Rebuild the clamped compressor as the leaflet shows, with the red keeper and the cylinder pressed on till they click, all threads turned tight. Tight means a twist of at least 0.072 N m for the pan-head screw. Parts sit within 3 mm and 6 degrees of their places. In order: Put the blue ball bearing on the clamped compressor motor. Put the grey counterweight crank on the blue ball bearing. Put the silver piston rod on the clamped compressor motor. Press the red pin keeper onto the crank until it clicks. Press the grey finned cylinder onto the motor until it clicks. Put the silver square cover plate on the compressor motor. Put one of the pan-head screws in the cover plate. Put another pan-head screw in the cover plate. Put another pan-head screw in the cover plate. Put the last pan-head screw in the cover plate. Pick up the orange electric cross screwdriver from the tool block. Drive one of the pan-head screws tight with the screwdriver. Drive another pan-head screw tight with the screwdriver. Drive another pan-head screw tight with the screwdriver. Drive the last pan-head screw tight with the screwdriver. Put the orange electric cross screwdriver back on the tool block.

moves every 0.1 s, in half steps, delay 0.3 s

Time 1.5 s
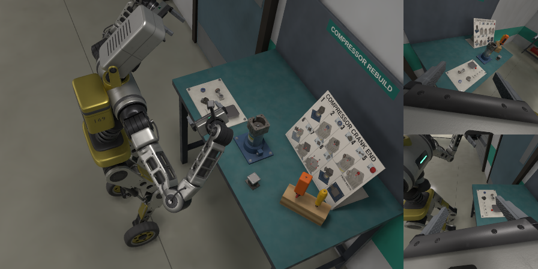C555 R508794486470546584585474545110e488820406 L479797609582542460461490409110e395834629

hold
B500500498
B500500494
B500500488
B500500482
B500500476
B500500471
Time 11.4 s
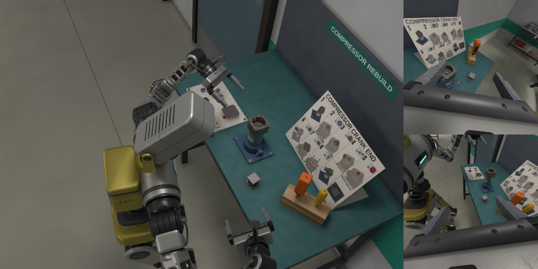C555 R545794382486546588592474529110e507820305 L538797508573542446445490417110e461834542

R498500498 L500500498 B505500532
B505500526
B504500520
R500500498 L502500498 B502500514
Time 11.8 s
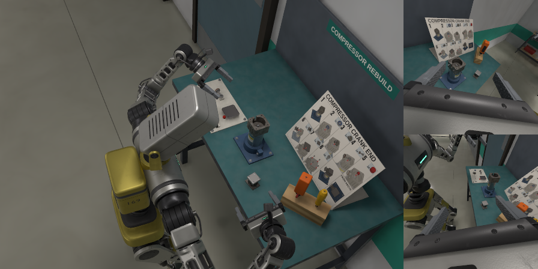C555 R552794394475546585588474540110e525820314 L530797519579542455455490411110e448834543

B501500508
hold
hold
hold
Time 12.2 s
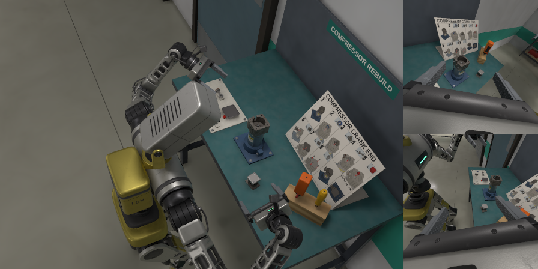C555 R555794400470546584585474545110e534820319 L526797523582542460460490409110e442834542

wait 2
E504500
E524498
E554495
E584492
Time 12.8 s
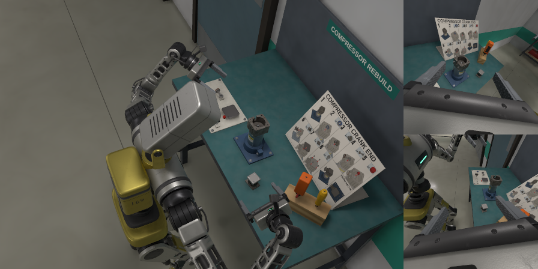C555 R555794400470546584585474545110e534820319 L526797523582542460461490409110e442834542

E599491
E594492
E568494
hold
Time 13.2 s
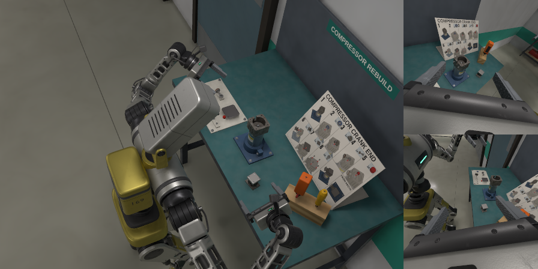C555 R555794400470546584585474545110e534820319 L526797523582542460461490409110e442834542

hold
hold
hold
hold
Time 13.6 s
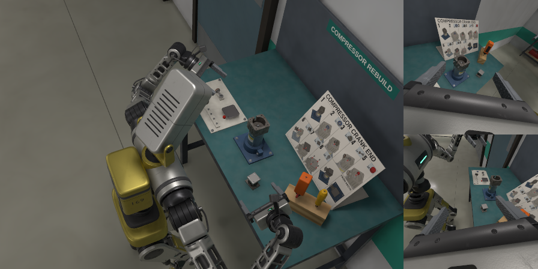C555 R555794400470546584585474545110e534820319 L526797523582542460461490409110e442834542

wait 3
L504502501499500501500
L509506502496500504500
L514510505495500509500
L519516506495498512500
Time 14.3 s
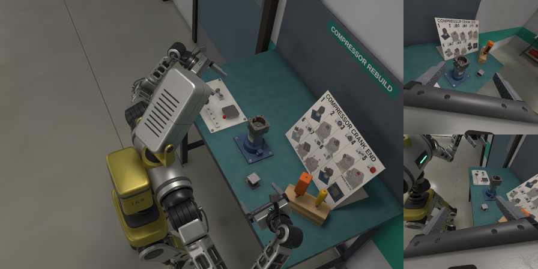C555 R555794400470546584585474545110e534820319 L526797523582542460461490409110e442834542

L524520509492498514500e513490507
L529526513491496516500e519490506
L532532516489496520500
L533538517491494524500
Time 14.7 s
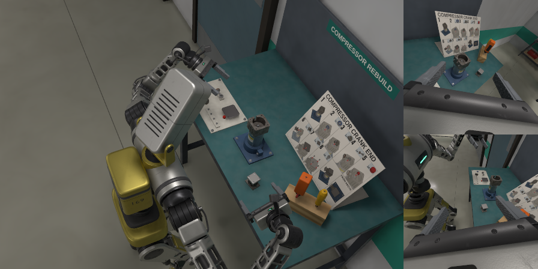C555 R555794400470546584585474545110e534820319 L529800524579546459462483409110e442832544

L533544520491492527500e516476512
L534552526491488530500e513474512
L531558531491486533500e513472512
L527564539493484534500e513472512
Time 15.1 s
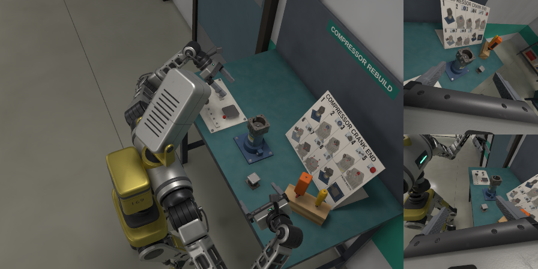C555 R555794400470546584585474545110e534820319 L536806527573554458468472410110e447829546

L520568546496480534500e510470512
L512572552497476535500e509470511
L504574558499474537500e509466511
L494574565500472538500e505466510
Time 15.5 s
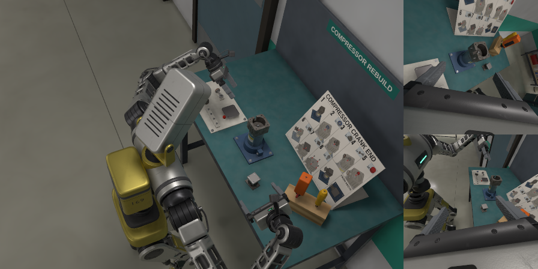C555 R555794400470546584585474545110e534821319 L543821535560570461489459409110e450823548

L484572573501470537500e503468508
L473570579504468537500e502470507
L463566581506468535500e497472506
L455558581508466532500e499472507
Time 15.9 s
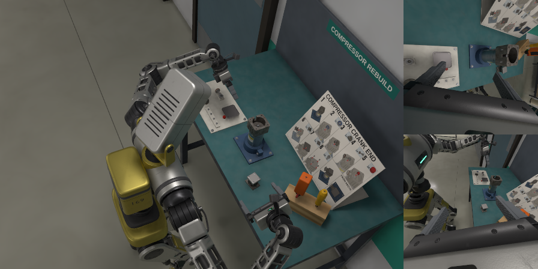C555 R555794400470546584585474545110e534820319 L544835547547583469515458410110e452816551

L448552580508466529500e495474506
L444544579507468528500e496474504
L441536576508470527500e497478503
L439530569509472522500e494486503
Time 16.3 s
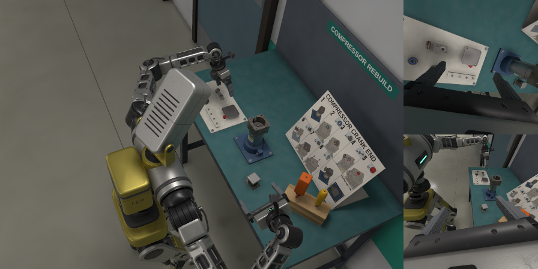C555 R555794400470546584585474545110e534821319 L534851567527595484550472418110e452810552

L441524560509474519500e490486502
L445516553508478518500e497484503
L454512544508482515500e494488500
L463510534506484511500e494490500
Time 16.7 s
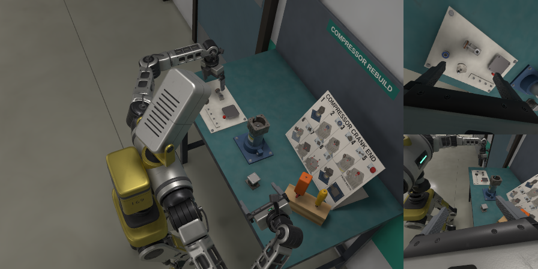C555 R555794400470546584585474545110e534820319 L521859583511599494572487431110e451805553

L473506524503488508500
L482502513502494504500
L492500506501498501500
L499500501
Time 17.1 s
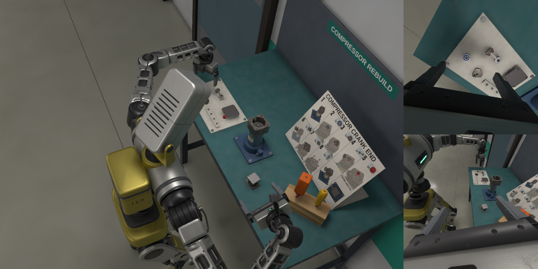C555 R555794400470546584585474545110e534820319 L511861591502600499581498442110e450802553

hold
hold
R510486510497504503500 L500510500500500500487
R522470518495510506500 L500518500500500500463
R529464524492516509500 L500526500
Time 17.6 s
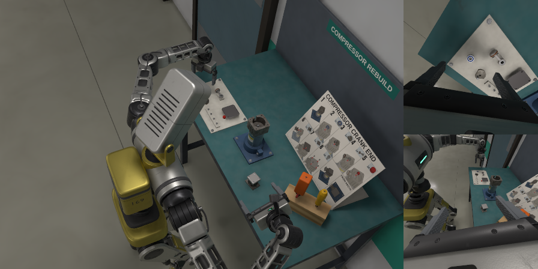C555 R555794400470546584585474545110e534821319 L510861593500600500582500443110e449802553

R532464527490520510500 L500530500
R532466524490522510500e458344469 L500530500500500500477
R532468521490524510500e454342488 L500526500
R532470524490522510500e469372510 L500524500
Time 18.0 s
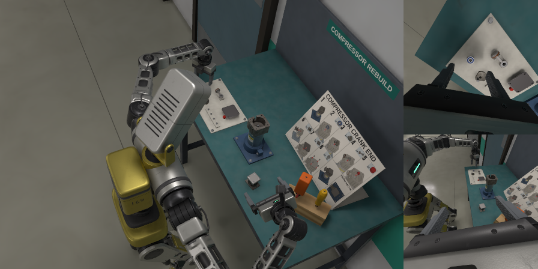C555 R560788404475549584590481538110e535808316 L510866593500600500582500443073e450803553

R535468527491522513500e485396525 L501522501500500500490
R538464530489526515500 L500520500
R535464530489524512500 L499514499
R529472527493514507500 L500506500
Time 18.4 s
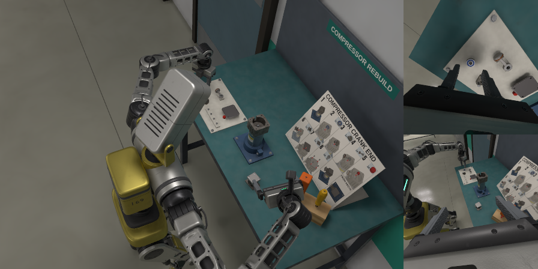C555 R567781409485554583597491524110e527776314 L510872593500600500582500443040e450805553

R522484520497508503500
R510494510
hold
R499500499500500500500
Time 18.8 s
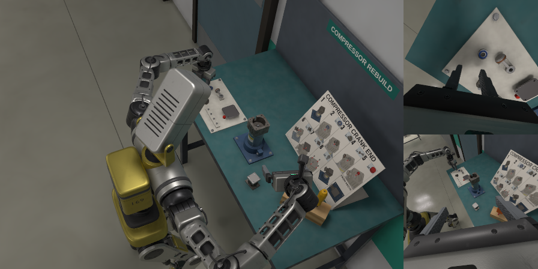C555 R574774416492559581599500510110e527759322 L510874593500600500582500443040e451806553

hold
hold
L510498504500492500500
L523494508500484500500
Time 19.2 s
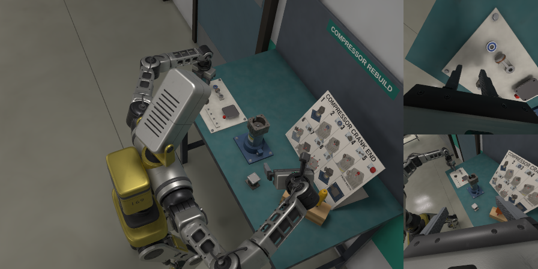C555 R574774416493559581600500509110e527757323 L510874593500600500582500443040e451806553

L532494510500476500500
L532496513500468500500
L532498513500466500500
L534500513500464500500
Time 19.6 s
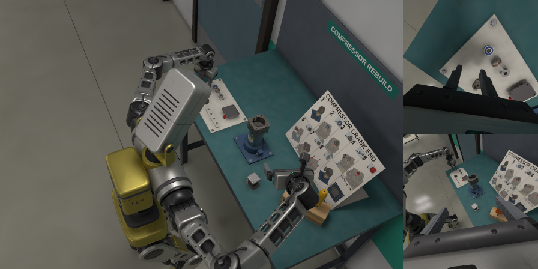C555 R574774416493559581600500509110e527757323 L513873594500600500587500450040e454806553

L534502513500464500500
L532502513501468501500
L527506512501476501500
L520508508500484500500
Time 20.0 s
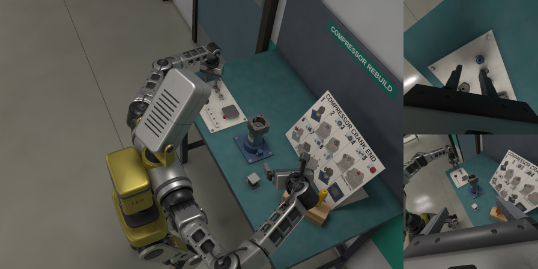C555 R574774416493559581600500509110e527757323 L521873597500600499597500475040e464807551

L510506504500492500500
hold
hold
hold
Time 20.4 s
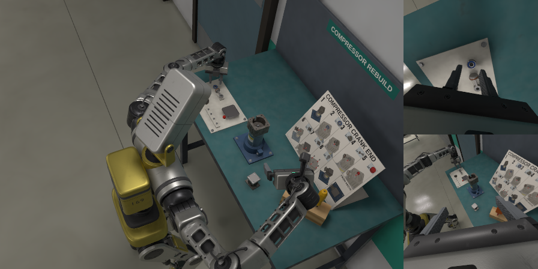C555 R574774416493559581600500509110e527757323 L526874599500600499600500491040e476808547

L500522500
L500540500
L501540501
L501530501
L500518500
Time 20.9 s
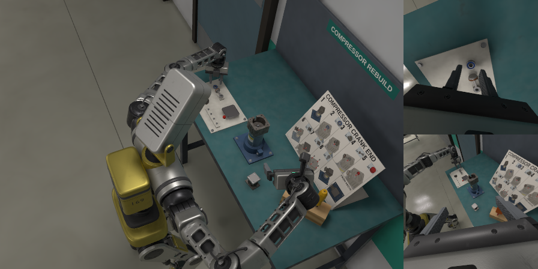C555 R574774416493559581600500509110e527757323 L526876599500600500600500492040e478809546

hold
hold
L500500500
L500500500500500500460
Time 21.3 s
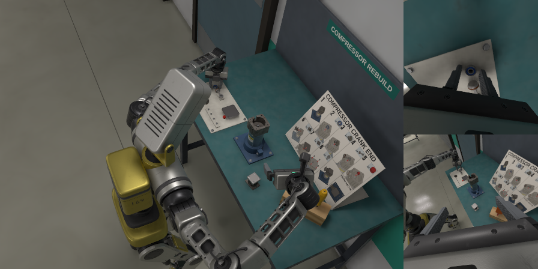C555 R574774416493559581600500509110e527757323 L526883599500600500600500492040e483812543

hold
hold
hold
hold
hold
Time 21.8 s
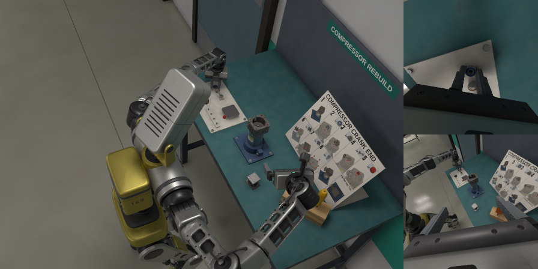C555 R574774416493559581600500509110e527757323 L526883599500600500600500492025e483812543

L501480499
L503456497500502500500
L502434491500508500500
L508422480500514500500
L516416463500522500500
L525418447500526500500
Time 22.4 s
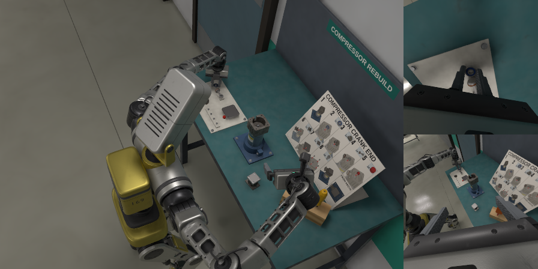C555 R574774416493559581600500509110e527757323 L526878599500600500600500491025e479810546

L531424434499528499500
L535432426497528500500
L538442421499528501500
L541450418499528501500
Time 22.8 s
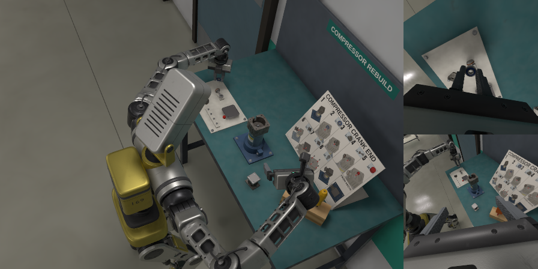C555 R574774416493559581600500509110e527757323 L530861591500600501597500476025e470803550

L542456416500528500500
L542460413500528500500
L542462411497528500500e529482492
L543466409497528500500
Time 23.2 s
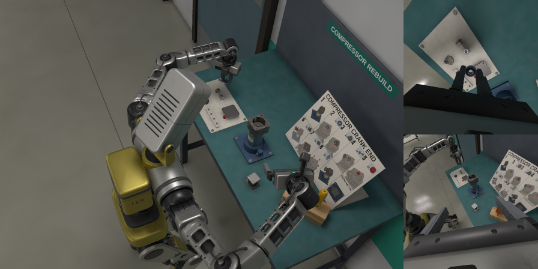C555 R574774416493559581600500509110e527757323 L538847574500600500590500455025e470799550

L545472411500526500500
L546476409500526500500
L545478408500528500500
L543482406500528500500
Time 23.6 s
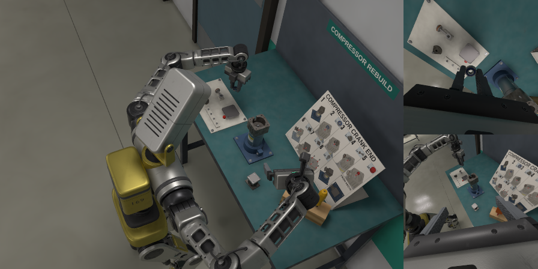C555 R574774416493559581600500509110e527757323 L547839555500600500578500437025e477795548

L546486406500528500500
L547488408499528499500
L545496411497526500500
L539504416500524500500
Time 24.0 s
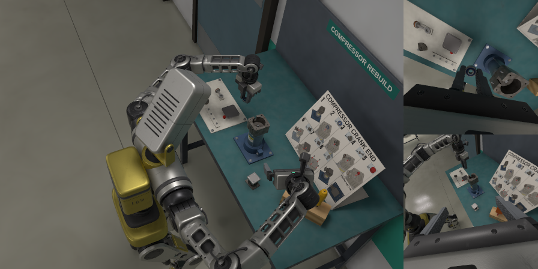C555 R574774416493559581600500509110e527757323 L557834534500600500563501422025e487793543

L530512435500516500500
L521518457500508500500
L511514480
hold
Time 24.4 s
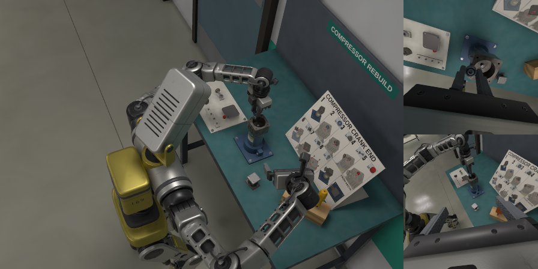C555 R574774416493559581600500509110e527757323 L567833514499600500546500411025e499792534

L499500501499500499500
hold
hold
hold
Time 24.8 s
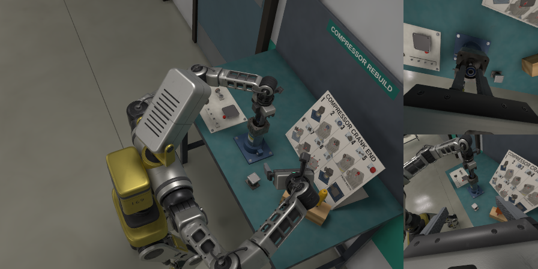C555 R574774416493559581600500509110e527757323 L570835509499600500543500410025e503793531

L500510500
L501520501
L501524501
L501522499
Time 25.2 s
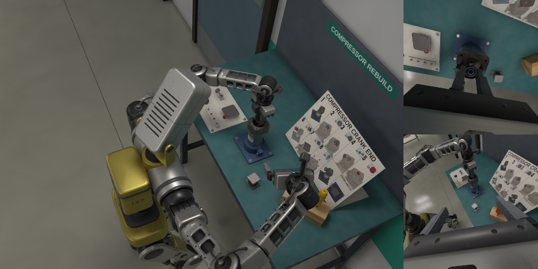C555 R574774416493559581600500509110e527757323 L570835509500600500543500410025e502793531

L500520497
L500518500
L500518500
L500518500
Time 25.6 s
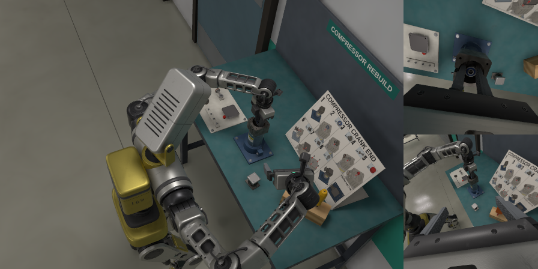C555 R574774416493559581600500509110e527757323 L570840509500600500543500410025e502796531

L500518500
L500518500
L500512500
hold
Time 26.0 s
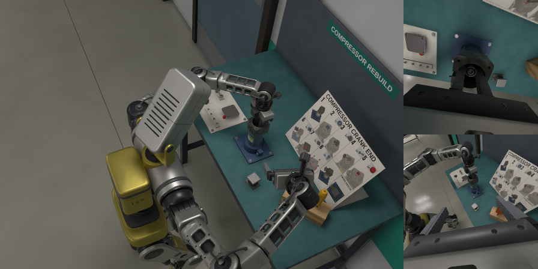C555 R574774416493559581600500509110e527757323 L570844509500600500543500410025e502798531

hold
L500502500500500500510
L500502500500500500503
L500500500
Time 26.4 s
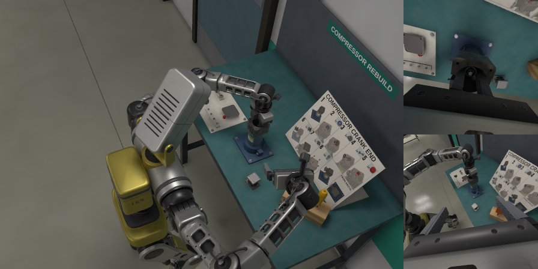C555 R574774416493559581600500509110e527757323 L570846509500600500543500410025e502799531

L500486500
L500468500
L500450500500500500500
L497444503
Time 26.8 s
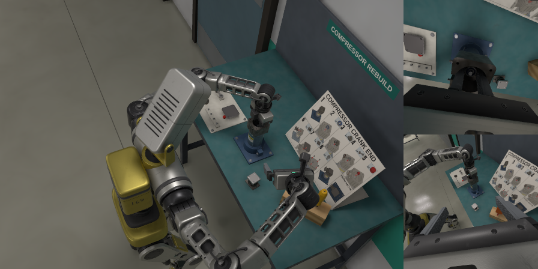C555 R574774416493559581600500509110e527757323 L570846509500600500543500410027e502799531

L482446519
L465452541500502500500
L447478560500506500500
L435504570500510500500
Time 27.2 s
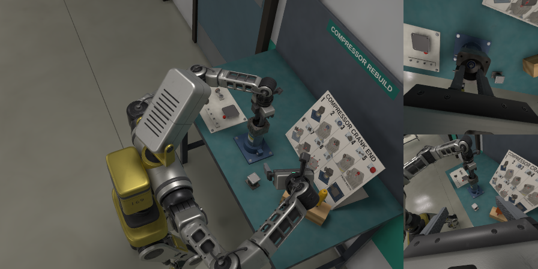C555 R574774416493559581600500509110e527757323 L569836509500600500543500409028e502794531

L432524573499510501500
L435532573499510501500
L436536572500510500500
L436538569500512500500
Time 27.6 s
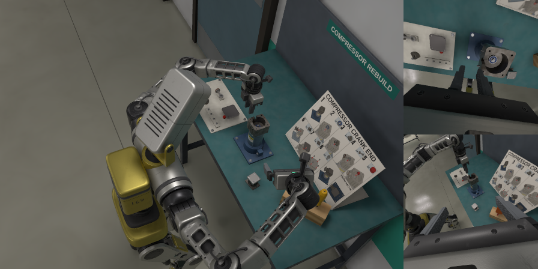C555 R574774416493559581600500509110e527757323 L557833523500600500538500407028e491793540

L438542568501512501500
L439546569501510501500
L440548567500510500500
L440548567500510500500
